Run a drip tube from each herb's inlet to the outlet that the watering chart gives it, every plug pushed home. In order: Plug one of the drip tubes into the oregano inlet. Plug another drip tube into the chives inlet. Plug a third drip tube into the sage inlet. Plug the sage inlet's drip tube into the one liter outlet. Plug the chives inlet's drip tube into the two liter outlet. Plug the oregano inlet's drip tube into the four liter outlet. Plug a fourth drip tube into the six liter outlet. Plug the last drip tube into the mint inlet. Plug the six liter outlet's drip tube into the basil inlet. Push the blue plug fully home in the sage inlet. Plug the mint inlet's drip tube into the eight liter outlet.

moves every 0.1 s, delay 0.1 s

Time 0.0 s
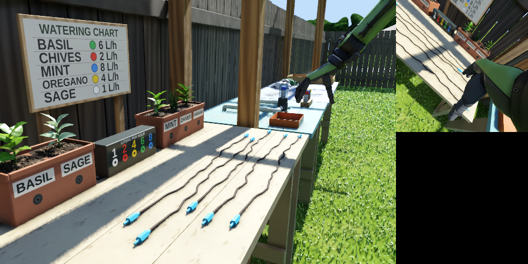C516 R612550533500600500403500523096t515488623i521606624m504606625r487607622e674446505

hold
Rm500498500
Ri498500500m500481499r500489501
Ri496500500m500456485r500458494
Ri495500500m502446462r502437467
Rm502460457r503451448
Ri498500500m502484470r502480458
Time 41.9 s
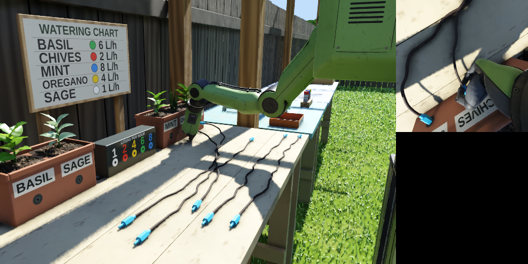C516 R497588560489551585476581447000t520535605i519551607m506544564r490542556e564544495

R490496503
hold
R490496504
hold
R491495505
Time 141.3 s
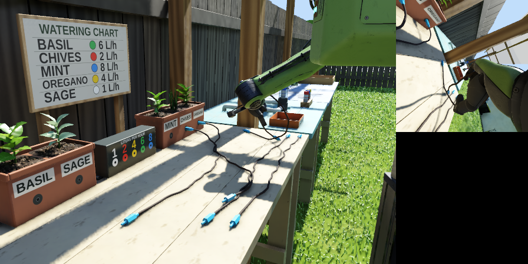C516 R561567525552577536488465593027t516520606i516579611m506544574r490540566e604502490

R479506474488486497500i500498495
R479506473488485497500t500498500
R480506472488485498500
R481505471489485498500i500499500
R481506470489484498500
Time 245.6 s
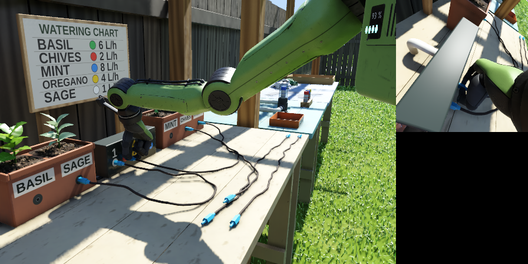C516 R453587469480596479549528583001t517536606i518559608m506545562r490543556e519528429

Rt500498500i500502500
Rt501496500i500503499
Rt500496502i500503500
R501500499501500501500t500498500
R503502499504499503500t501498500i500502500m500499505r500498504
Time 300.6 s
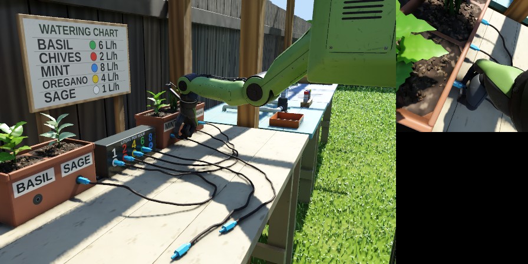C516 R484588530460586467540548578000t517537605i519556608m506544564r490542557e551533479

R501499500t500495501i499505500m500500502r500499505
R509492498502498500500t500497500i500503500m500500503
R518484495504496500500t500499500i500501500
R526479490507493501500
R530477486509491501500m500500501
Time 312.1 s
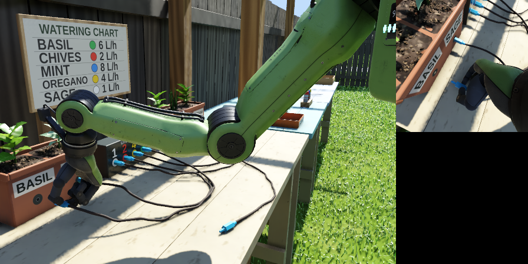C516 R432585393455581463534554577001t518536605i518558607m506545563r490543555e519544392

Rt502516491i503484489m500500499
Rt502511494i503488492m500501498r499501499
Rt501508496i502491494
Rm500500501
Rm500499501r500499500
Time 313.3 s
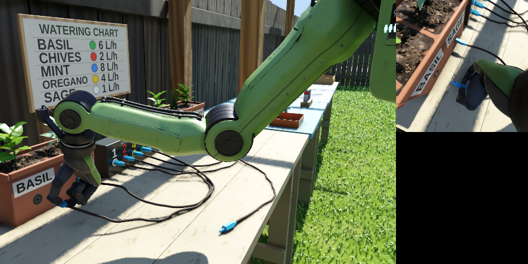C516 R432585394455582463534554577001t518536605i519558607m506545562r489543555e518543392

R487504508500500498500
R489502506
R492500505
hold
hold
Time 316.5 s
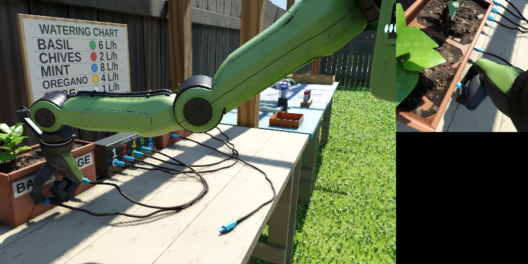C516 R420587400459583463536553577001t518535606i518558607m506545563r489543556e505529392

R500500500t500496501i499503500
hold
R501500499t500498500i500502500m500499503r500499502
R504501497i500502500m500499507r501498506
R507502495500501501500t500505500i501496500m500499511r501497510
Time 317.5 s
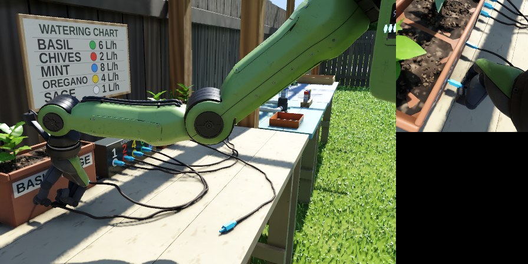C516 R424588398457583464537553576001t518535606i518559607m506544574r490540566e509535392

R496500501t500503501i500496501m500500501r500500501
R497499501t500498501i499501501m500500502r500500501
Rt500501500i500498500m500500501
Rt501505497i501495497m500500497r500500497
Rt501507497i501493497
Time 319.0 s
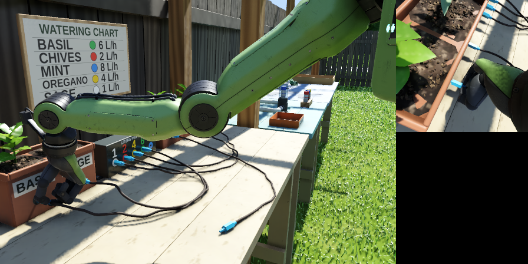C516 R421587399457583463537553576000t516538605i518557608m507544564r490541557e506531392

hold
hold
R497498501t502505498r500501500
R501500500500500500500t502501499i501497497m500500503r500500502
Rt501494501i499504499m500499506r501498506
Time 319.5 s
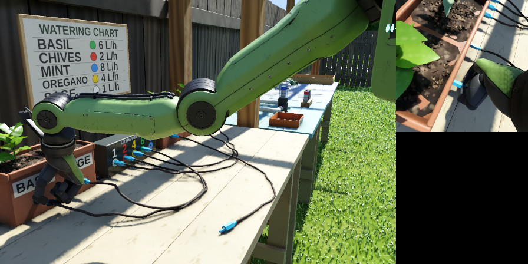C516 R421588399457583463537553576000t516538605i518557608m507545563r489543556e506531392

Rt501490502i499509500m500497509r500498506
R500499500500500500500t501490503i499510501m499499508r500499506
R502498500t500494501m499501506r500499505
R506492500501500500500t500498499i500502500
R512483501502500500500
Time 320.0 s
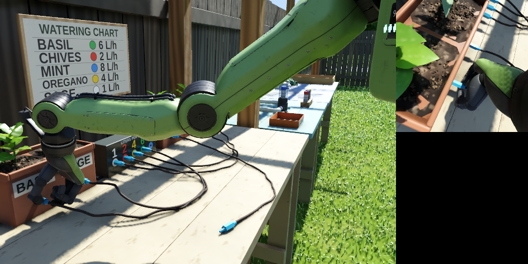C516 R421587399457583463538553576011t518528608i518566608m506542573r490541564e506531392

R521474503503499499500i500499500
R529469506504499499500
R534469511505499499500
R536473518507498499500
R532482530508499498500
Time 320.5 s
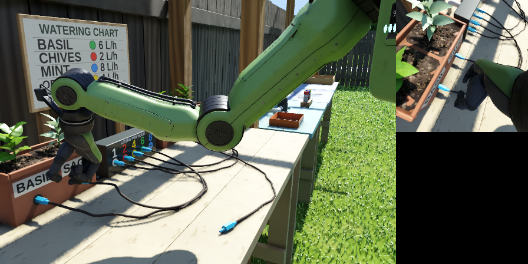C516 R433574402458585468537548579013t518527606i518567608m506544575r490540566e516540397

R526493538509500497500
R517505540507501494500
R511514538505502491500
R504519529502503491500
R501520519501502493500
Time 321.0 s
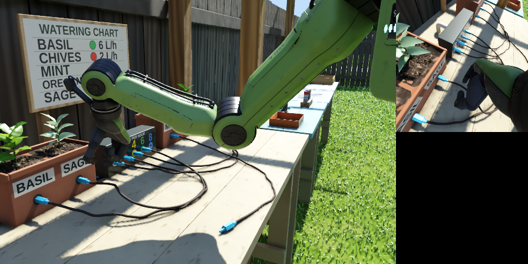C516 R446572421465592480541534585013t518527606i518567608m506544575r490540566e523542409

R500513509
hold
R501499501
hold
hold
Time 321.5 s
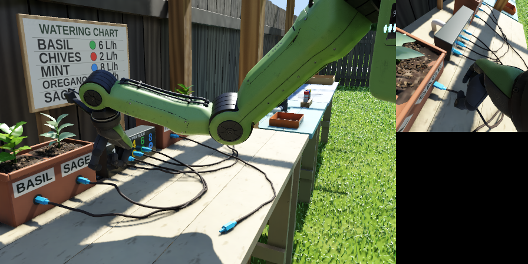C516 R446578426470594481544531584013t518527606i518567608m506544575r490540566e521540410

hold
R490508501499500502500t500502500i500498499m500500499
R481516502498500504500t500504499i500496498m500500498r500501498
R479519502498499504500t500501500i500498500m501500500r500501500
R482518500498499504500i500500501m500500501
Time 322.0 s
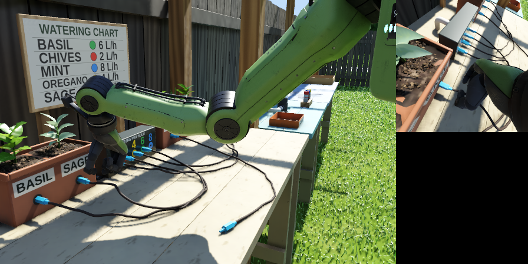C516 R441582427467592479543534584010t518530606i518565607m506544573r490540565e520539409

R487516498498499504500r500500501
R492513498i500501500
R496507499
hold
hold
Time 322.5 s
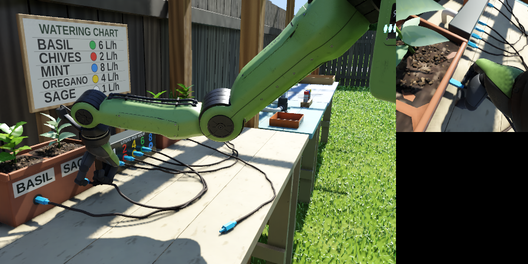C516 R436589426464590477541537583011t518528606i518566608m506544574r490541566e516537407

R500500500t500504500i500496500
Rt500505500i500495500
Ri501495500
Ri501495500
Rt500501500i501495500
Rt500501500i500495500
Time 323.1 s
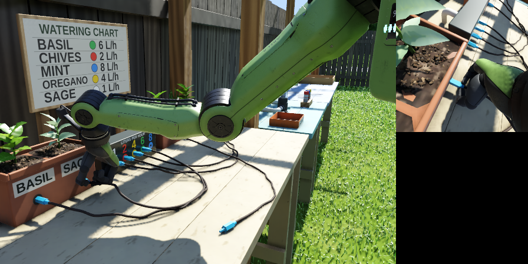C516 R435589426464590477541538583004t518533606i518560608m506544574r490541566e516537407

Rt500502500i500495500
Rt500503500i500495500
Rt500503500i500499500
Rt500502499i501497498
Rt500504497i501494496m500500497r500500497
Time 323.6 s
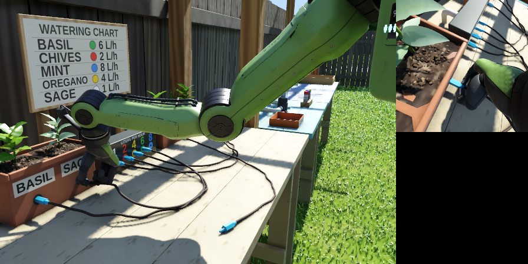C516 R436589426464590477541538583000t517535607i519555609m506543574r490541566e516537407

Rt501506497i502492496
Rt501506497i501493496m500500497r500500497
Rm500500497r500500497
Ri501493496m500500497
R498499500500500500500t500507497m500500497r500500497
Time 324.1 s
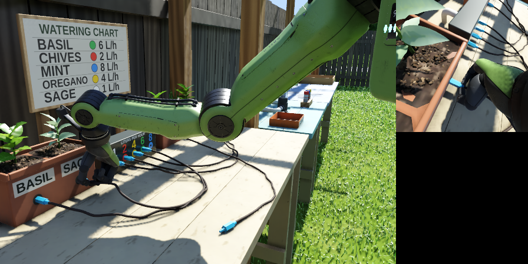C516 R436589426464590477541538583000t518536606i519554608m506544570r490541562e516537407

R497499501m500500497r500501497
R497499501m500500497
Rm500500497r500501497
Rm500500497
hold
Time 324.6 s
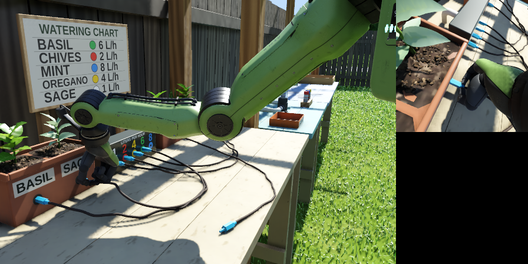C516 R435589426464590477541538583000t517536606i520554608m506544565r490542558e516537407

Rm500501499r500501499
R497499502
R496497502
R494497502
R493497502500500501500
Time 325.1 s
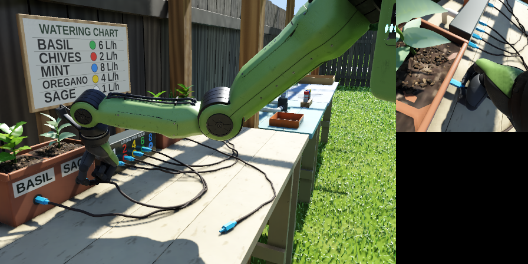C516 R435588426464590477541538583000t517536606i520554608m506545563r490543556e516537407

R492497503
R491497503
hold
hold
R496499501500500500500
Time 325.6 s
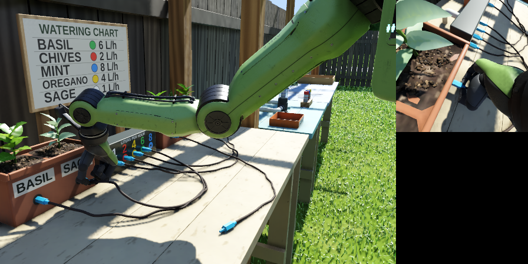C516 R434588427464590476541538583000t515536606i519554608m506545563r490543556e515536406

R499500500t503503498i500497497m500500502r500499502
R499500500t502496500i499506499m500499507r500499505
R499500500500500500500t501492502i498511500m500499509r500497507
Rt501491502i498511500r500498507
R502499500t501497500i499505500m500500505r500499505
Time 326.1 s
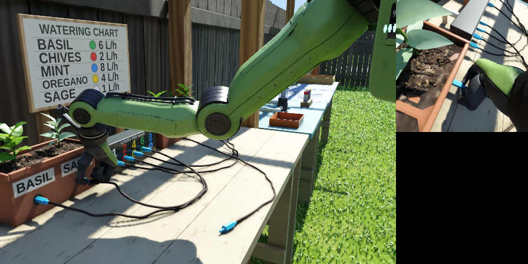C516 R434588427464590477541538583004t517533606i518560607m506543570r490541561e515536406

R508493499502498501500t500497499i499503500m500500502r500500503
R517487498505495503500t500499499i500501500
R526483495507491505500
R531482493508489507500
R533484491508487508500
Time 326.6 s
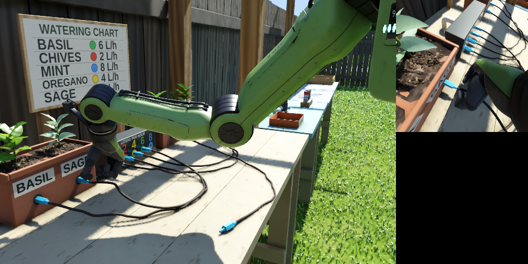C516 R440584426462590479534534587013t517527606i517567608m506543574r490540566e524542410

R533486490508486508500
R532489489508485508500
R532492489507484507500
R533494488507483506500
R533495487506483506500
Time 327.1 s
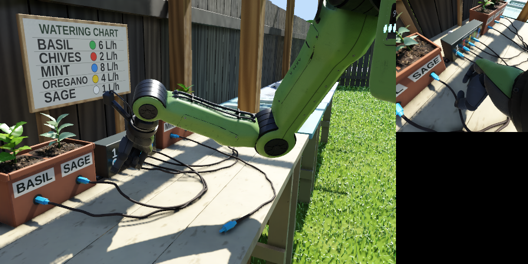C516 R458576421454587481505524597013t517527606i517567608m506543574r490540566e549550419

R533496486506483505500
R533498486505483504500
R534499485505482503500
R534500485505482502500
R534501484504482501500
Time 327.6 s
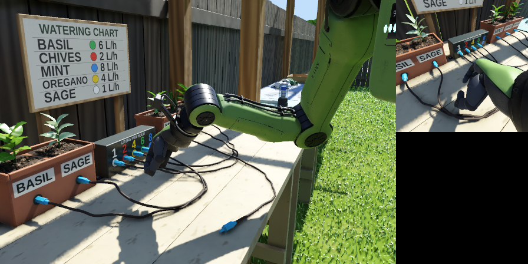C516 R475574415453585476473512596013t517527606i517567608m506543574r490540566e572547430

R534502484504482500500
R534503483503481499500
R534504483503481498500
R534506484502482497500
R534507484502482496500
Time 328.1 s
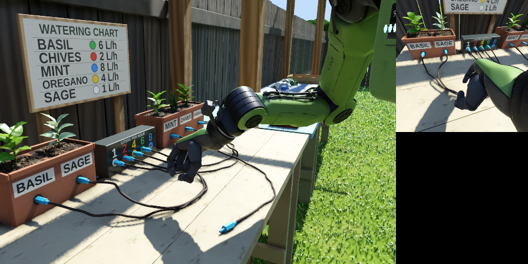C516 R494575406463587468443506582013t517527606i517567608m506543574r490540566e589535442

R534509484501482496500
R535511484500482496500
R536512485499483495500
R537512486500485495500
R533512488501490495500
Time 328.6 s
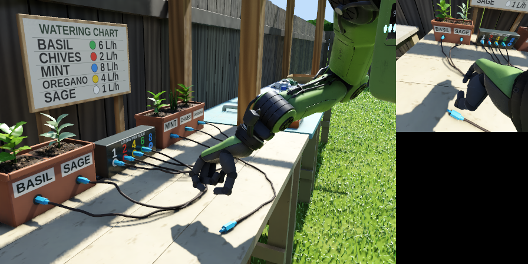C516 R512580397481590460420510559013t517527606i517567608m506543574r490540566e598522449

R526510491502496495500
R515505496502499497500
R506502499
hold
hold
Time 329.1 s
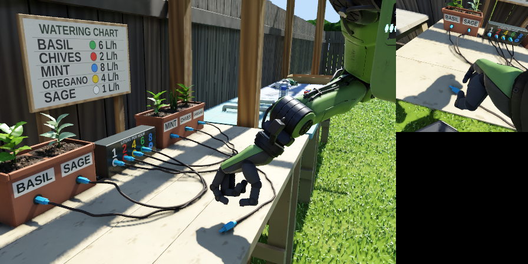C516 R523584393491592461416514552013t517527606i517567608m506543574r490540566e607523445

R501500500500500500500
hold
hold
hold
hold
R499509498501501500500
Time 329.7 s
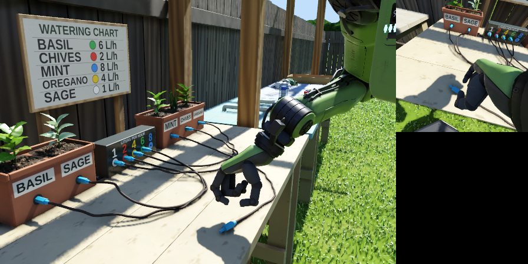C516 R523584394491592461416514552013t517527606i517567608m506543574r490540566e607522445

R496519495502502500500
R496522494502502499500
R497520496502502498500
R498517499
R499513500t500503500i500497500
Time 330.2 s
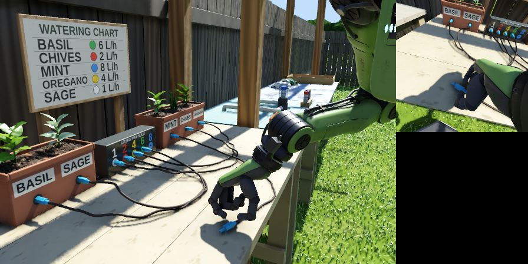C516 R522592392491593464417514555013t517527606i517567608m506543574r490540566e613534430

R500509500t500504499i500496499r500500499
R500506500t500502500i500498500r500501500
R501504500500501499500t500504499i500496499m500500499r500500499
Rt501508497i501492497m500500497r500500497
Rt502514493i503487494m500500497r500500497
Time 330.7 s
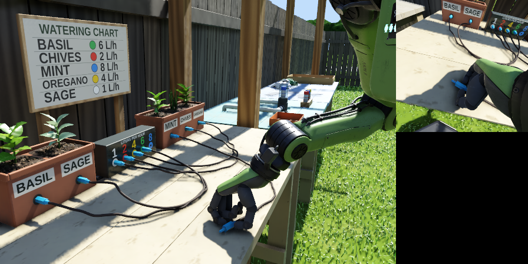C516 R521596392492593464418514555007t517531606i518563606m506543574r490541566e613536427

Rt503520489i504481489m500500497r500500497
Ri503483491m500500497r500500497
Rt502521488i503481490m500500497
R499498501t503521486i504480489m500500497r500500497
R495489504501502500500m500500497r500501497
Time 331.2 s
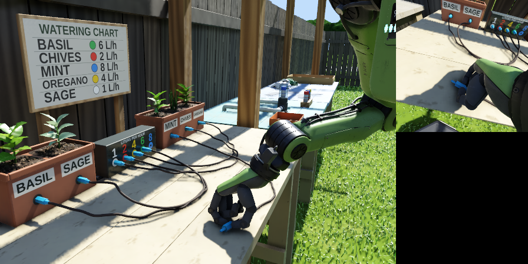C516 R521596392492593464418514555001t518536605i519560605m506543568r490540561e613537427

R488478510503504500500t503521484m500500497
R481470517505506500500t503518487i504483490m500500497r500501498
R476468524507509501500t502514490i503487493m500500497r500501497
R473470530509512502500t501510493i502491495m500501498
R473472534510513502500t501513491i502489494r500501499
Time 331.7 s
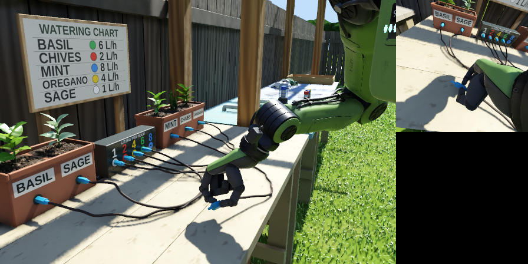C516 R514585399488595471423510563000t518535606i518559606m506543564r490542556e602534438

R475474536511514502500t502515490i503487492m500502499r500501500
R478475538511515502500t502518488i503485490m500501500
R481477539511515502500t503520487i504483489
R483480539511516502500t503522484i504481487
R485483539510516502500
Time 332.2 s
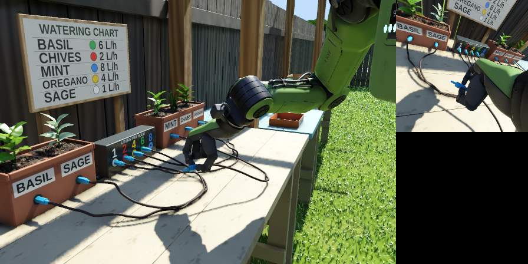C516 R502572419480598494442494581001t518535606i519559606m506545562r490543555e584528449

R488486539509516502500
R489489540509516502500
R490492541508517502500t503519487i504482489
R492496542507518501500t502516489i503486491
R493498542507518501500t502515490i503487492
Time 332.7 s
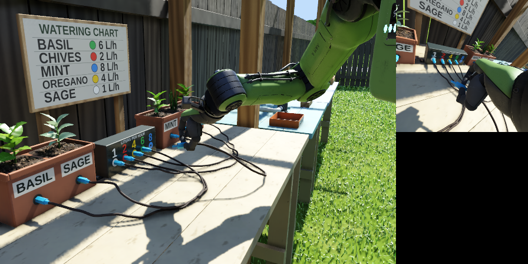C516 R495566440478596515469478593001t518536606i519559606m506545562r490543555e574524453

R494500543506517501500t502513492i503489494
R496502543506517502500t502515490i503487492
R497504543505518502500t502517488i503484490
R497506543504518502500t503519487i502482488
R497509544502518502500t503522485i504481487
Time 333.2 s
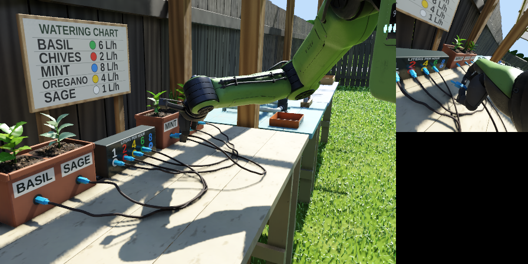C516 R492566463484594531500468595001t518536606i518559606m506545562r490543555e568523453

R495513544501518503500
R493518544499518504500
R489523540496515505500
R484527534494511506500
R482526526493507506500
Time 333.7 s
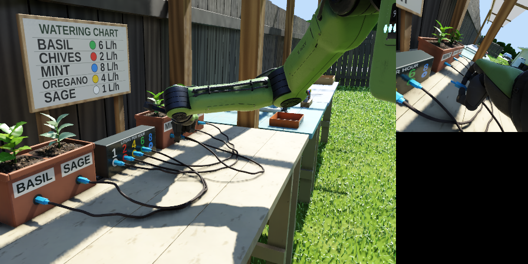C516 R490574484490593535530469590001t518536606i519559607m506545562r490543555e560528449

R483522519494504505500
R488515511496501503500
R494507504
R499502500500499501500t503520486i503482488
R500500500t503516489i503485491m500500499
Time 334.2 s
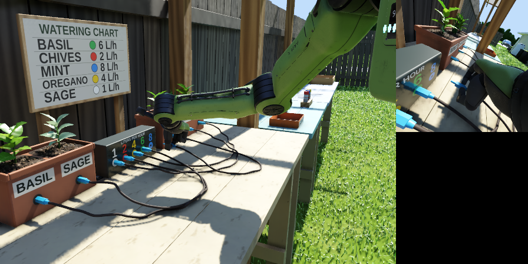C516 R482585495486595526541481589001t518536606i519559607m506545562r490543555e550532443

Rt502512492i502489494m500501498r500501499
Rt501509495i501492496m500501499
hold
Rt501509495m500499501r500500501
R496501501498501499500
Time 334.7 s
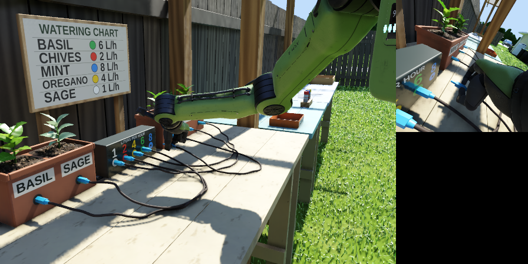C516 R482585495485595527540481590002t518535606i518559607m506546561r490544554e551532443

R491504504495502497500
R486505505493501497500
R485505505493501498500
R486503505494500499500
R488501505495500500500
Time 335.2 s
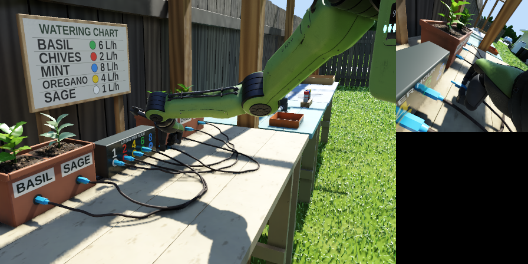C516 R478587497489597520541487590002t518535606i518559607m506545562r490544555e541531440

R493500503
R497500501
hold
hold
hold
hold
